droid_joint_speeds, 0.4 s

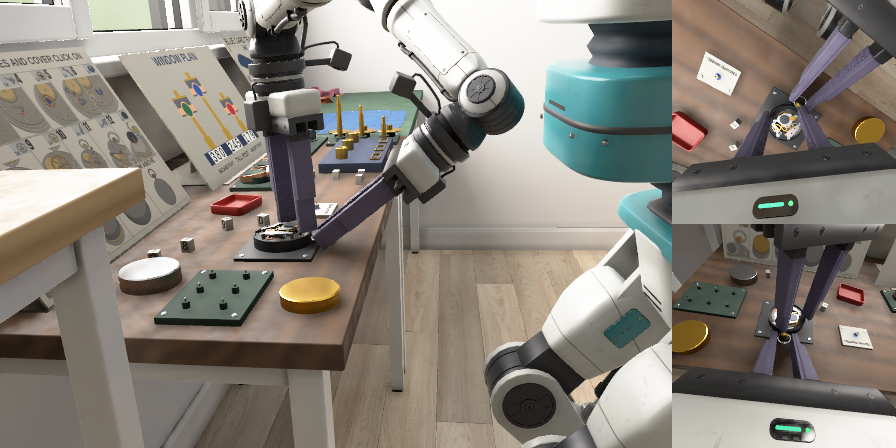R joints 92 -13 -122 107 -138 94 -44, 433 61 19, 79 -5 -62, -7 -100 0, 24. L joints 91 15 -99 83 -86 83 -78, 475 41 35, -5 1 -100, -57 82 4, 52. Torso joints 223. Base. Camera 337 804 272, 11 -95 -31, -99 -9 -6

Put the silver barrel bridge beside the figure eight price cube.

[0.00, 0.00, 0.00, 0.00, 0.00, 0.00, 0.00, 0.89, 0.00, 0.00, 0.00, 0.00, 0.00, 0.00, 0.00, 0.71, 0.000, 0.000, 0.000, 0.000]
